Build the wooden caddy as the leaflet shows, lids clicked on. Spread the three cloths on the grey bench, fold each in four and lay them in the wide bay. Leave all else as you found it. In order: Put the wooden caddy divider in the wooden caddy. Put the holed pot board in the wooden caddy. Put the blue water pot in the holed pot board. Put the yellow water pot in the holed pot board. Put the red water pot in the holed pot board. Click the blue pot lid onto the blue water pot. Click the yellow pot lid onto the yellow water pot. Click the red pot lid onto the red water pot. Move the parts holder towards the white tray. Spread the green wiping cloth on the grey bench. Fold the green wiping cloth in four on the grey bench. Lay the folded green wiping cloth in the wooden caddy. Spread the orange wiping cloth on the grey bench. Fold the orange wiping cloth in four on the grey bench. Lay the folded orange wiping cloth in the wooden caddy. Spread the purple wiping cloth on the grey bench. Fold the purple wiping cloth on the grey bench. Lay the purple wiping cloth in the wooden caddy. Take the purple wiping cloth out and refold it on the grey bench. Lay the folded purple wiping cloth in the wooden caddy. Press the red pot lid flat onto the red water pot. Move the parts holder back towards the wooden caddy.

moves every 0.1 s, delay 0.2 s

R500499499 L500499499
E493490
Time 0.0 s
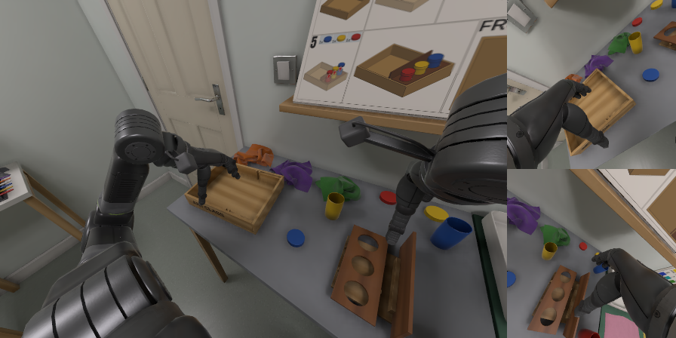C539 R554568299500600500568500574096t515488623i521606624m504606625r487607622l472604602e599526231 L467578336500600500433500426096t515512623i521394624m504394625r487393622l472396602e397587314 E542532

E477465
E454431
E434399
E421380
E420379
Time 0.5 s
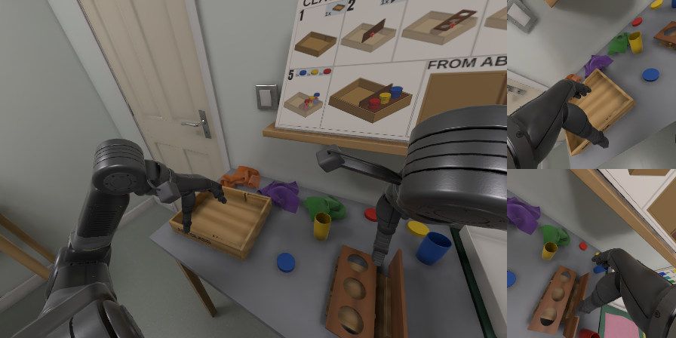C530 R546571304500600500559500581096t515488623i521606624m504606625r487607622l472604602e598529241 L455582331500600500441500419096t515512623i521394624m504394625r487393622l472396602e389590302 E536522

E433398
E455432
hold
hold
hold
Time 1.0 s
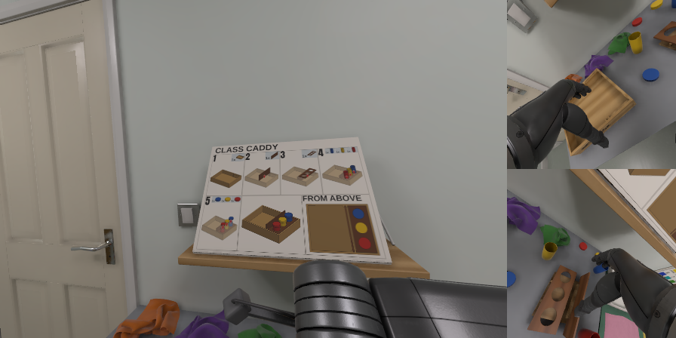C501 R517582315500600500528500596096t515488623i521606624m504606625r487607622l472604602e587539274 L423592309500600500472500404096t515512623i521394624m504394625r487393622l472396602e370601259 E516492

hold
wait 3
E491513
E472539
E447573
E423606
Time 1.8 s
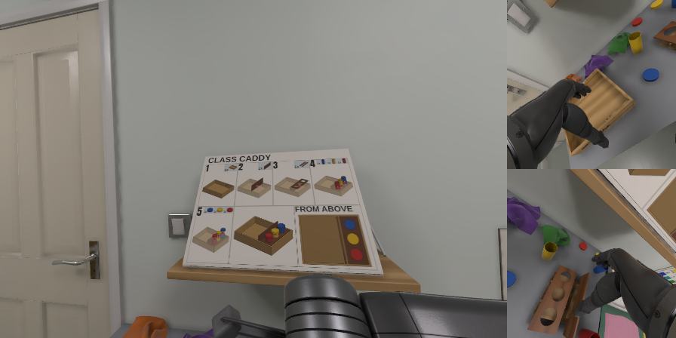C500 R515582315500600500526500597096t515488623i521606624m504606625r487607622l472604602e586540276 L421593307500600500475500403096t515512623i521394624m504394625r487393622l472396602e369601256 E515490

E405630
E399639
E402634
E417614
E441582
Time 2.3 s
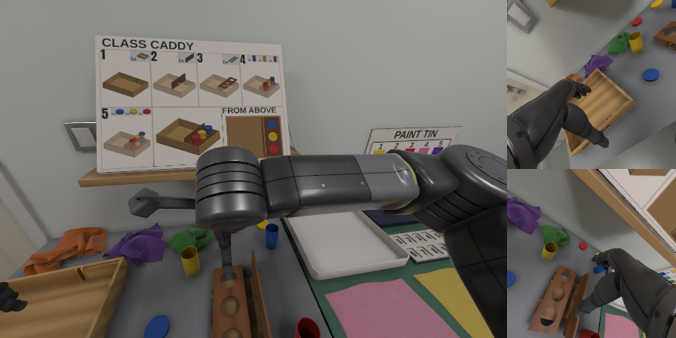C530 R482571316500600500489500599096t515488623i521606624m504606625r487607622l472604602e563529306 L397582275500600500511500401096t515512623i521394624m504394625r487393622l472396602e368590208 E493520

hold
hold
hold
hold
hold
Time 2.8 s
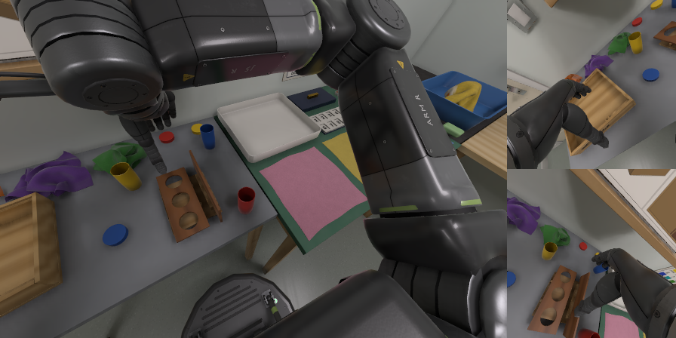C553 R456564312500600500460500592096t515488623i521606624m504606625r487607622l472604602e537522326 L388575248500600500540500408096t515512623i521394624m504394625r487393622l472396602e379583175 E476544

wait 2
E505500
E525499
E555497
E590496
E619494
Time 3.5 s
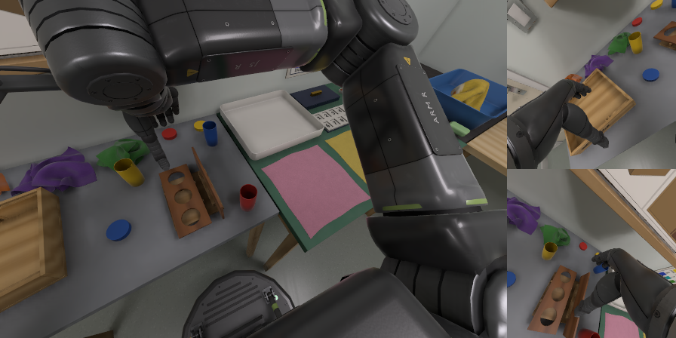C554 R460564314500600500464500593096t515488623i521606624m504606625r487607622l472604602e541521325 L388574252500600500536500407096t515512623i521394624m504394625r487393622l472396602e377583180 E478545

E640494
E649493
E644493
E627494
E599495
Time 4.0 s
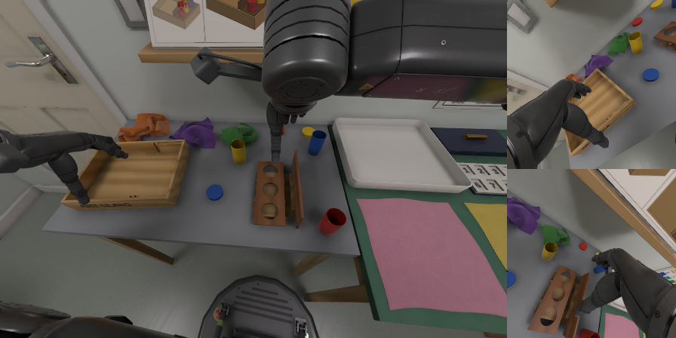C553 R509564321500600500519500598096t515488623i521606624m504606625r487607622l472604602e583521287 L416574307500600500481500402096t515512623i521394624m504394625r487393622l472396602e368583252 E511543

E563497
hold
hold
hold
hold
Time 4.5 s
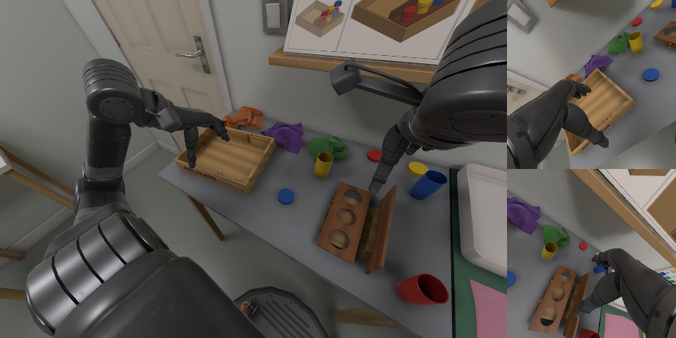C549 R551565304500600500564500577096t515488623i521606624m504606625r487607622l472604602e599522238 L462575336500600500436500423096t515512623i521394624m504394625r487393622l472396602e394583311 E540542

hold
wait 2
B498505502
B494517505
B489530509
B484542512
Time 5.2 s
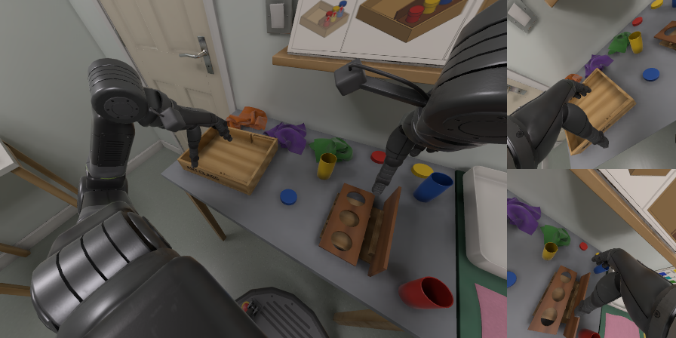C549 R551565304500600500564500576096t515488623i521606624m504606625r487607622l472604602e599522237 L463575337500600500436500423096t515512623i521394624m504394625r487393622l472396602e394583312 E540542

B481550515
B480554516
B480553516
B481549514
B485540512
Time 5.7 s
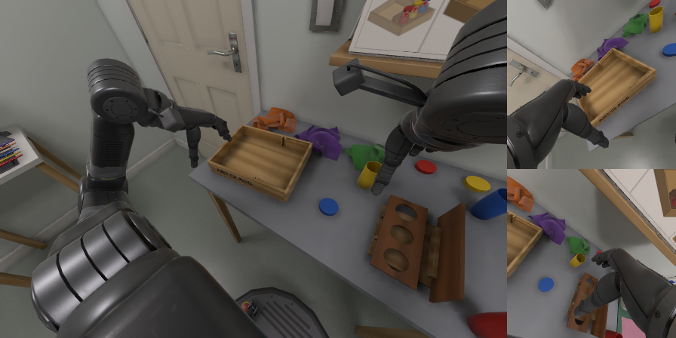C549 R551565304500600500564500577096t515488623i521606624m504606625r487607622l472604602e599522238 L463575336500600500436500423096t515512623i521394624m504394625r487393622l472396602e395584312 E540542

B490528509
B495514505
hold
hold
hold
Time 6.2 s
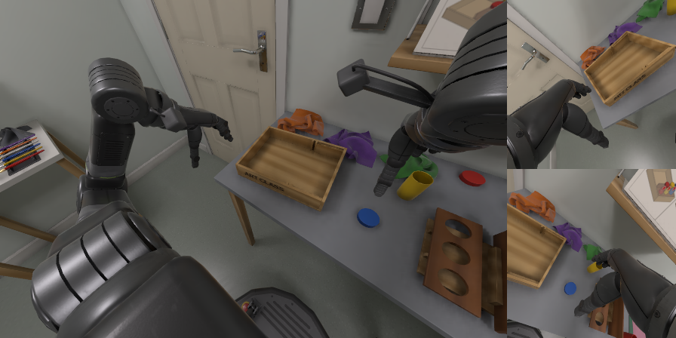C550 R552565303501600500564500576096t515488623i521606624m504606625r487607622l472604602e602522236 L464575336501600500436500423096t515512623i521394624m504394625r487393622l472396602e396583312 E540542

hold
hold
L499499499
hold
hold
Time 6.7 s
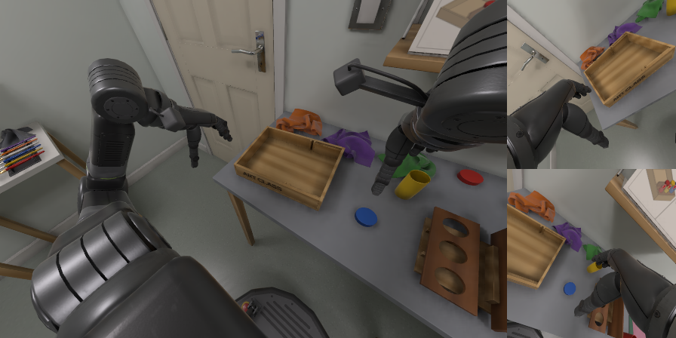C549 R551565304500600500564500577096t515488623i521606624m504606625r487607622l472604602e599522237 L463575336500600500436500423096t515512623i521394624m504394625r487393622l472396602e395584312 E540542

hold
hold
hold
Lr500504501
Li501500500m501500500r500524499l501512505
Li502500500m502500500r501557481l505543504
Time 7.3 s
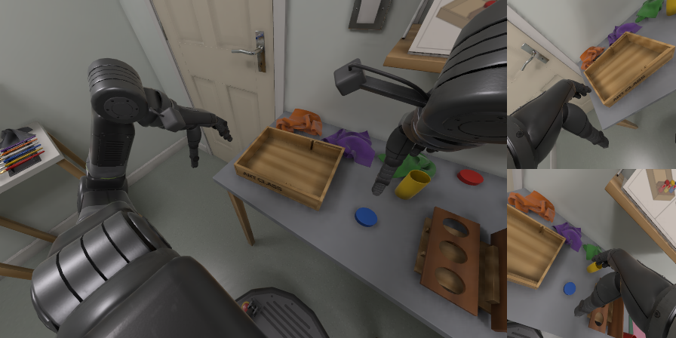C549 R551565304500600500564500576096t515488623i521606624m504606625r487607622l472604602e599522237 L463575336500600500436500423096t515512623i521394624m504394625r487393622l472396602e394583312 E540542

Li502500500r502558455l507562480
Lr503535451l505547456
Lr501509470l502519459
Ll500501479
Lr500500498l501500495
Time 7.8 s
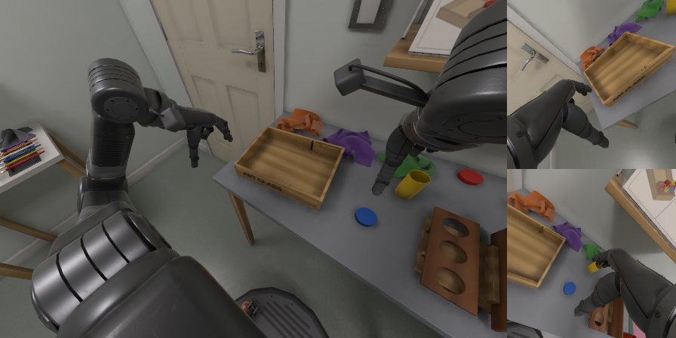C549 R551565304500600500564500576096t515488623i521606624m504606625r487607622l472604602e599522237 L463575336500600500436500423096t515512623i523394624m506394625r490460574l479462573e394583312 E540542

Lr500500498l501500498 E496500
Ll501500498 E477500
Lr500500498 E446500
Lr500500498 E412500
Ll500499499 E388500
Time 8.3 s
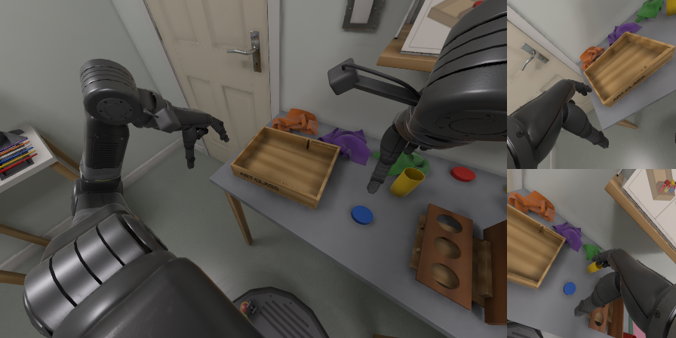C550 R550565305500600500563500578096t515488623i521606624m504606625r487607622l472604602e599522240 L461575336500600500437500422096t515512623i523394624m506394625r490461569l479462561e393583310 E539542

Lr500499499 E381500
Lr500499499 E393500
E422500
hold
hold
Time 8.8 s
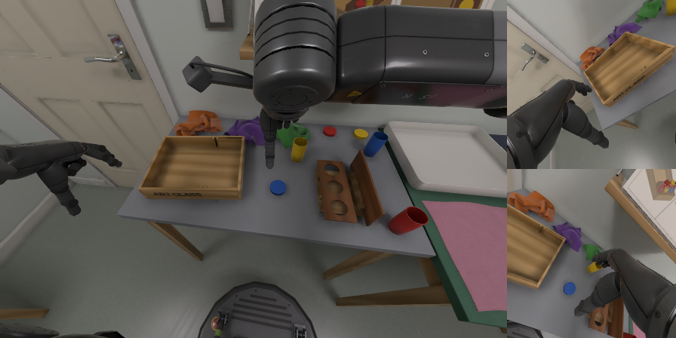C552 R502564321500600500511500599096t515488623i521606624m504606625r487607622l472604602e579522293 L411575300500600500489500401096t515512623i523394624m506394625r490460567l479461560e367583242 E506542

hold
hold
hold
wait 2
R510500499500501500500 L506499501500501500500t500495501i500509501m500506500
R520501500 L511500503500503500500t500489501i500514501m500511500e496490497
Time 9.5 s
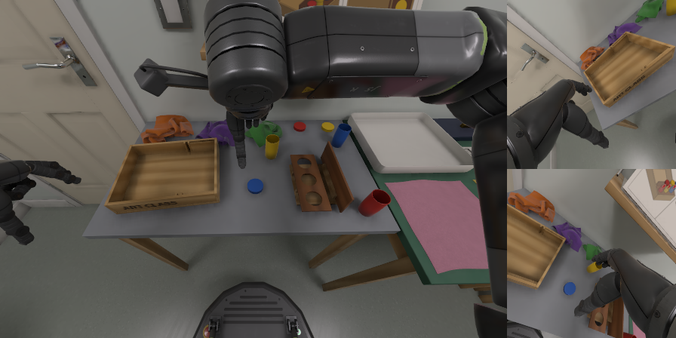C552 R493564321500600500501500600096t515488623i521606624m504606625r487607622l472604602e572522301 L404575290500600500499500400096t515512623i523394624m506394625r490460566l479461560e366583228 E500542

R531502500500502500500 L518500505500505500500t500489501i501513500m500512500e493482496
R537502500500503500500 L522500507500506500500t500488500i501511500m500512500e493479499
R540502500500504500500 L523500508500506500500t500488500i500512500m500512500
R540502500500503500500 L522500508501506500500t500488500i500512500m500512500
R540503500500503500500 L522500508501507500500t500488500i500510500m500512500
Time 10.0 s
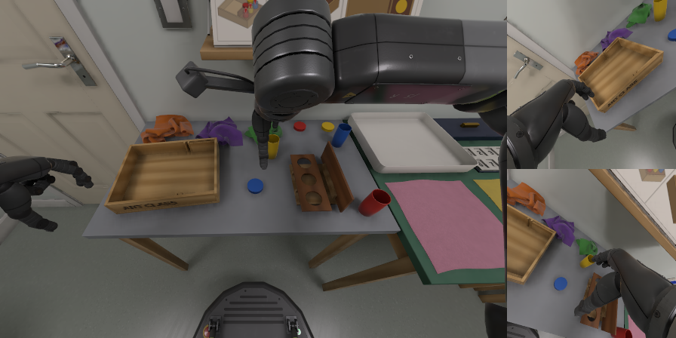C552 R504565322500600500504500600096t515488623i521606624m504606625r487607622l472604602e582524298 L410575292500600499493499400074t515499624i524411625m506408625r490460566l479461560e364576227 E500542

R540502500500503500500 L522500509500507500500t500490500i500505500m500505500
R540502500500503500500 L522500509500507500500t500497500i500503500m500505500
R540503500500503500500 L522500508500506499500t500497500m500504500
R540503500500503500500 L522500507500506499500i500502500m500502500
R540503500500503500500 L523501507501506500500t501489498i499506499m500505498r500500497l500500498
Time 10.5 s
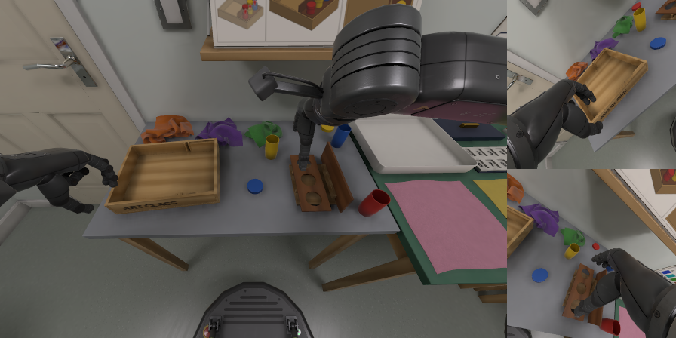C552 R526567322500600500510500600096t515488623i521606624m504606625r487607622l472604602e600528290 L422576298500600499480499402044t515483624i524425625m506423625r490460566l479461560e361562230 E500542

R541502500500504500500 L523501507501506500500t500498500i500501500m500501500r500500499l500500499
R541502500500504500500 L523501507501506500500t500502500i500498500l500500501
R540502501500503500500 L523501507500507500500r500500501l500500501
R539503501500503499500 L522501508500507499500r500500501
R540503500500503499500 L522500508501506499500e510468515
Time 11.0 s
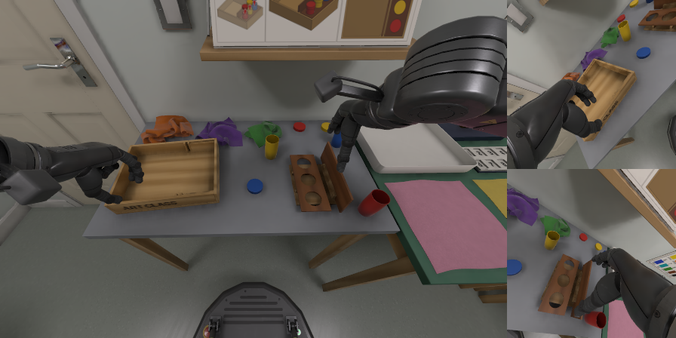C552 R544569322499600500516500599096t515488623i521606624m504606625r487607622l472604602e616535277 L432577301499600500471500404037t515479624i524428625m506426625r490460565l479461559e361541234 E500542

R539503500500503500500e520509467 L522500508501506499500e511472517
R540502500500503500500 L522501508500507500500e512472519
R540502501500504500500 L522501508500506500500
R540503500500504500500 L522501508500506500500
R539503500500503500500 L521500508501506499500
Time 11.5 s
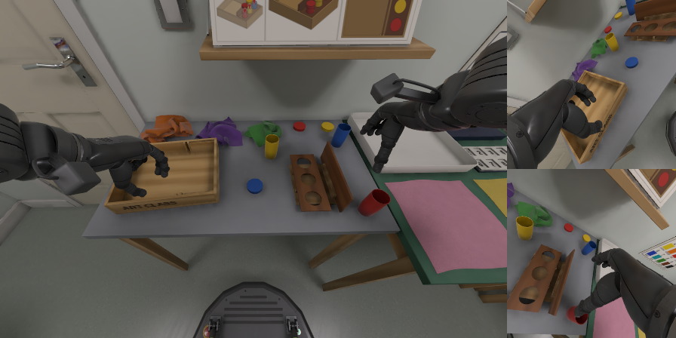C552 R567571323500600500521500598096t515488623i521606624m504606625r487607622l472604602e627540260 L445578306499600499458499409040t515481624i524426625m506426625r490460566l478461559e366523243 E500542

R539502500500503500500 L521501508501507499500
R539503500500503500500 L521501508500507500500
R539503501500503500500 L522501508500506500500
R539503501500503499500 L522501508500506499500
R539502500501504499500 L521501508500506499500
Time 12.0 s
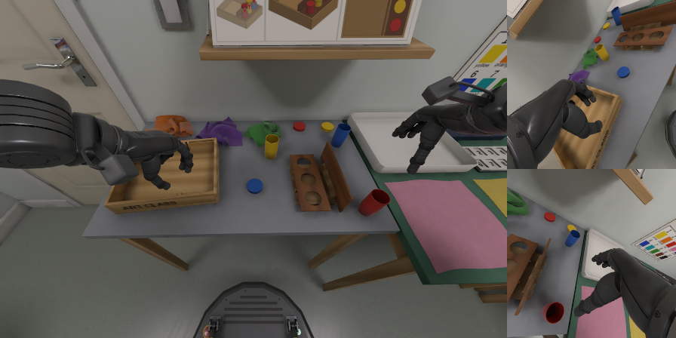C552 R587573323499600499527501596096t515488623i521606624m504606625r487607622l472604602e633546245 L456579311499600500448499415040t515481624i524426625m506426625r490460566l478461559e375511253 E500542

R539502500501504500500 L520501508500507500500
R538502500500503500500 L520501507501507500500
R536502500500503500500 L520500507501506500500
R530501500 L516500506500505499500
R521501500501502499500 L511500504500503499500
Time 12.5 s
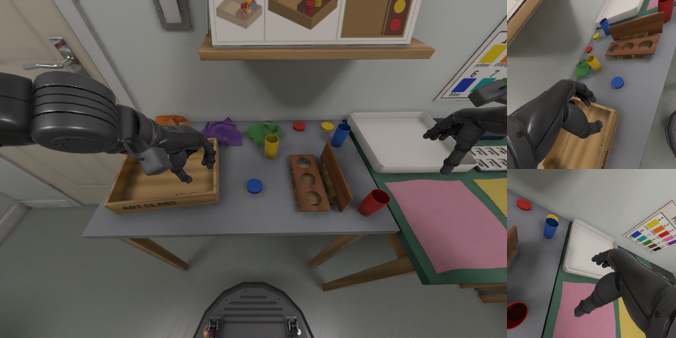C552 R608575323499600500532501595096t515488623i521606624m504606625r487607622l472604602e634549233 L467580315499600500438500421040t515481624i524426625m506426625r490460566l478461559e384505264 E500542

R509499500 L505500502
R502499499
R499498499500500500500
R499499499
hold
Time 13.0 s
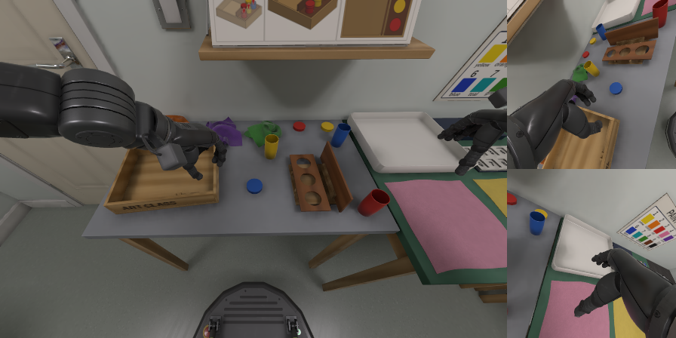C552 R615575323500600500534500594096t515488623i521606624m504606625r487607622l472604602e635550230 L472580316500600500436500424040t515481624i524426625m506426625r490460566l478461559e388503268 E500542

L499499499
R498498499 L498498499
L497498498
hold
hold
R499498499
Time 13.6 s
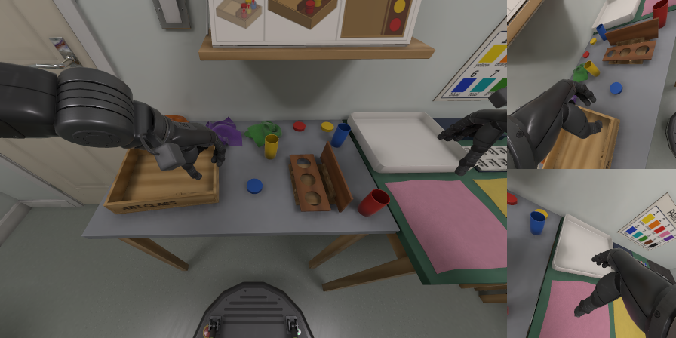C552 R615575323500600500534500594096t515488623i521606624m504606625r487607622l472604602e635550230 L471580316500600500436500423040t515481624i524426625m506426625r490460566l478461559e388504268 E500542

hold
Le495509504
Le489521508
Le486530511
Le487531511
Le490531511
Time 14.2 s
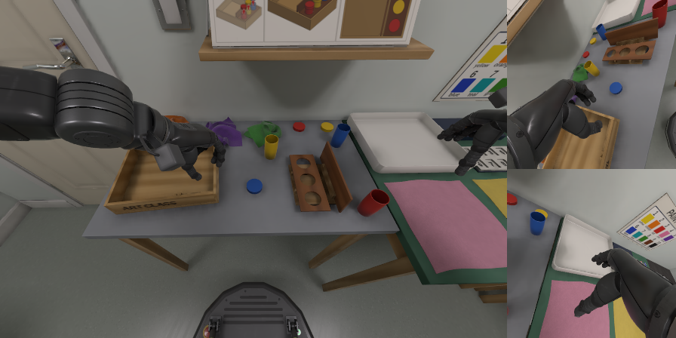C552 R615575323500600500534500594096t515488623i521606624m504606625r487607622l472604602e635550230 L471580316500600500436500423040t515481624i524426625m506426625r490460566l478461559e385508269 E500542

Le491530510
L500499499500501500500e493530510
Le495529510
L499500500500500500500e496530510
Le496527509
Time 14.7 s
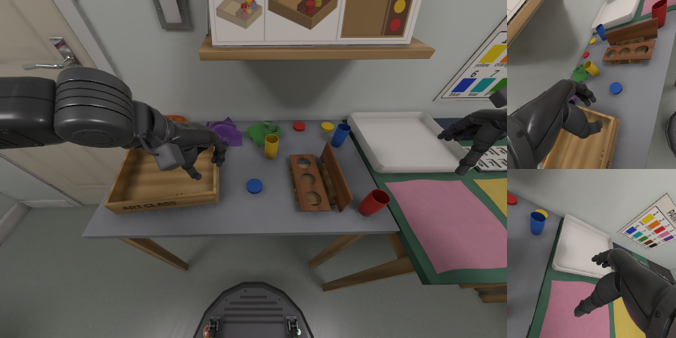C552 R615575323500600500534500594096t515488623i521606624m504606625r487607622l472604602e635550230 L471579316500600500435500424040t515481624i524426625m506426625r490460566l478461559e380523274 E500542

L499500499e498528508
Le499521506
hold
hold
hold
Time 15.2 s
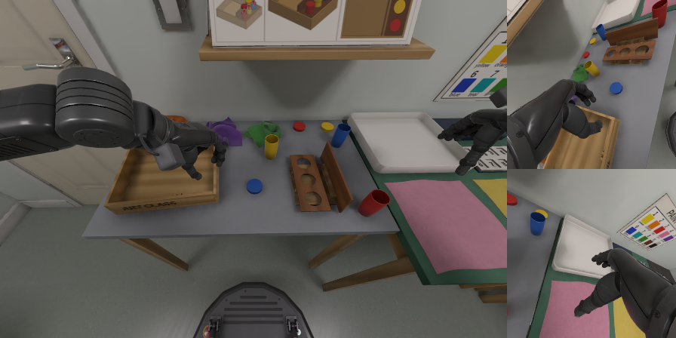C552 R615575323500600500534500594096t515488623i521606624m504606625r487607622l472604602e635550230 L471580316500600500435500424040t515481624i524426625m506426625r490460566l478461559e379537279 E500542

hold
L498499500
L496499500500499500500
L492499501500498501500
L489499502500497501500
L486499503500496501500e494495491
L483499503500495501500e493492488
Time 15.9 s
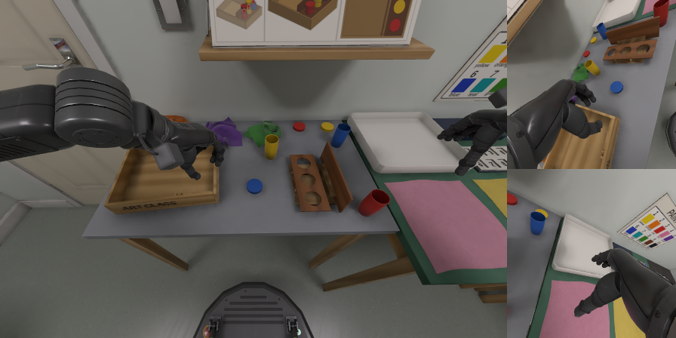C552 R615575323500600500534500594096t515488623i521606624m504606625r487607622l472604602e635550230 L471580316499600500436500423040t515481624i524426625m506426625r490460566l478461559e378538278 E500542

L479499504499494501500e492491486
L476498505499493501500e491493483
L473498505499491501500e490494482
L471498504499490501500e490493480
L469498503499490500500e489492476
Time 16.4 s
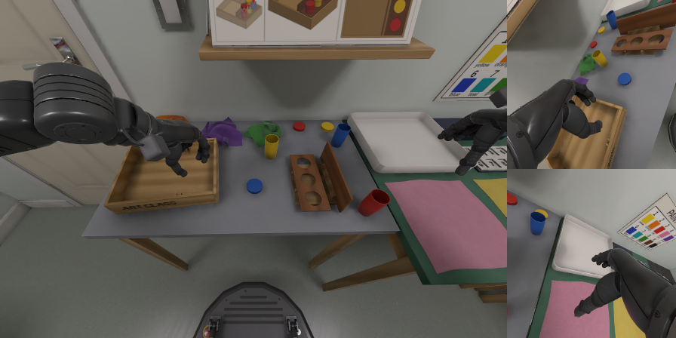C552 R615575323500600500534500594096t515488623i521606624m504606625r487607622l472604602e635550230 L462580319497600499443497418040t515481624i524426625m506426625r490460566l478461559e374534272 E500542

L466498502499489499500e488495473
L465496502498488498500e488498473
L464498500498488497500e488503472
L464499499498488496500e488504470
L466500497498487494500e489508470
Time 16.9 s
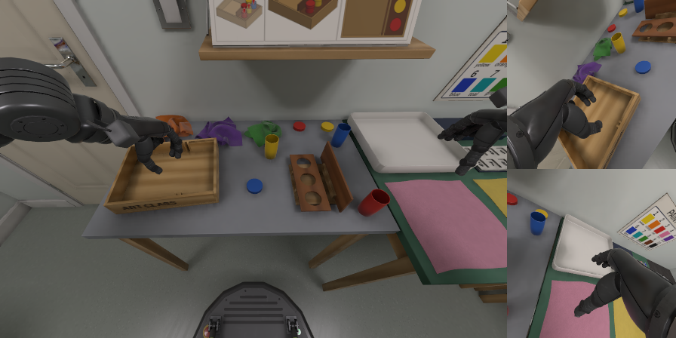C552 R615575323500600500534500594096t515488623i521606624m504606625r487607622l472604602e635550230 L445579321499600496461496408040t515481624i524426625m506426625r490460566l478461559e368532259 E500542

L467500496497487493500e490511471
L470503495497488491500e491515471
L474505494497488489500e492519472
L479507494497489487500e493525474
L484508494497491485500e495530477
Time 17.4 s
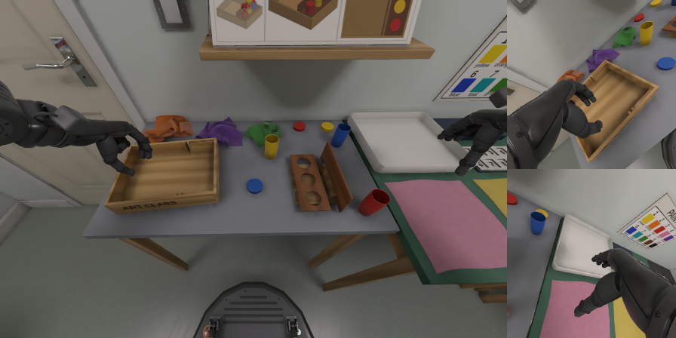C552 R615575323500600500534500594096t515488623i521606624m504606625r487607622l472604602e635550230 L428579320512599492482495402040t515481624i524426625m506426625r490460566l478461559e362537244 E500542

L491510495497492484500e496533481
L498511496497494483500e499533485
L505512498497496482500e501530489
L512509501498498482500e504541499
L518508503498500483500e506546505
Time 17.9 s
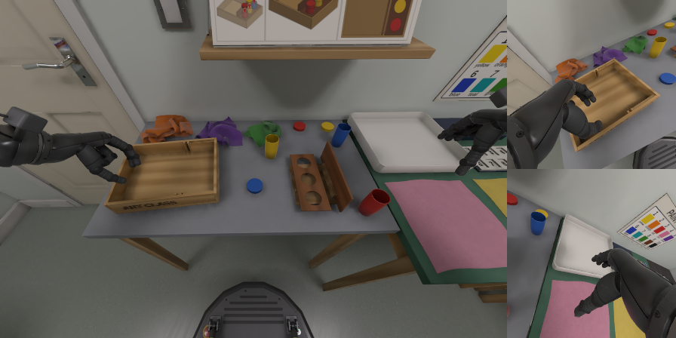C552 R615575323500600500534500594096t515488623i521606624m504606625r487607622l472604602e635550230 L423583317540591491496492400040t515481624i524426625m506426625r490460566l478461559e360552232 E500542

L527509506499503483500e509550514
L533510509500506484500e512546521
L533504511502507488500e513536523
L536501512503509491500e514530528
L539499511504510494500e516526533
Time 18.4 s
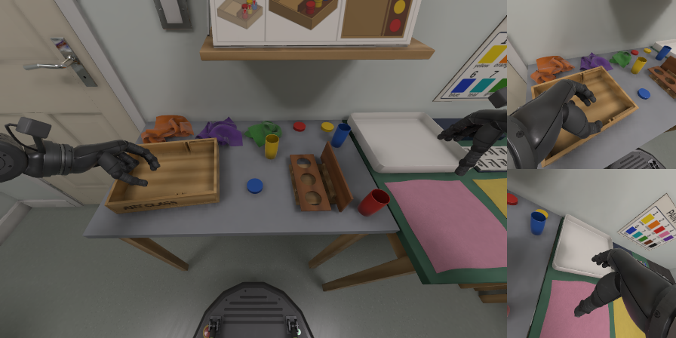C552 R615575323500600500535500594096t515488623i521606624m504606625r487607622l472604602e635550230 L434588319564576487491491401040t515481624i524426625m506426625r490460566l478461559e363573236 E500542

L543496511505511495500e517521536
L546493510506512497500e519515539
L549492508507513499500e521510542
L549491506508514500500e521504542
L550489503508515502500e522499543
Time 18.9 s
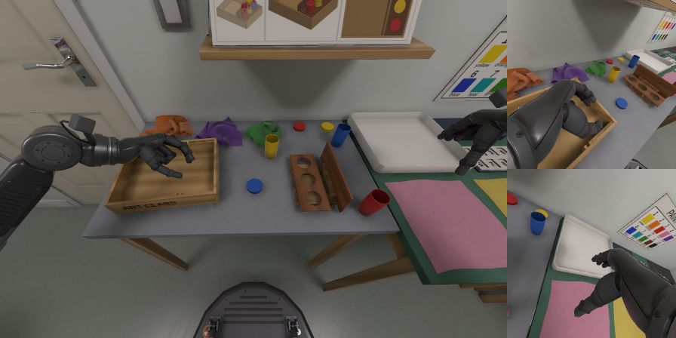C552 R615575323500600500534500594096t515488623i521606624m504606625r487607622l472604602e635550230 L456587324569569479471500404040t515481624i524426625m506426625r490460566l478461559e372586253 E500542

L550488500508515503500e524493543
L549489497508514505500e524488541
L547490494509514506500e524484539
L544491492510514507500e524480537
L540492491510514508500e524477534
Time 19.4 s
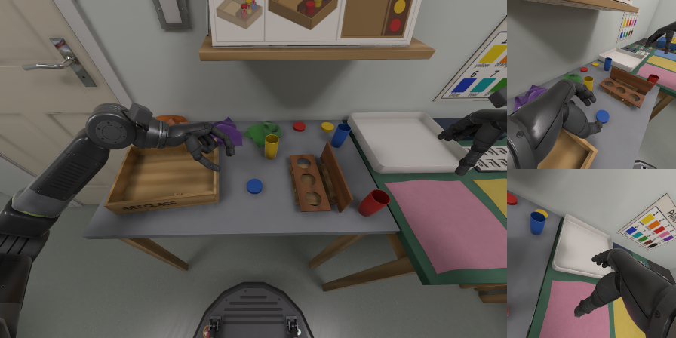C552 R615575323500600500534500594096t515488623i521606624m504606625r487607622l472604602e635550230 L481582325559576471447510416040t515481624i524426625m506426625r490460566l478461559e384584276 E500542

L536493490510513509500e524474531
L533495490510512510500e523472528
L529497490510511510500e523471524
L525498491510510510500e522471521
L522499491511509510500e521471518
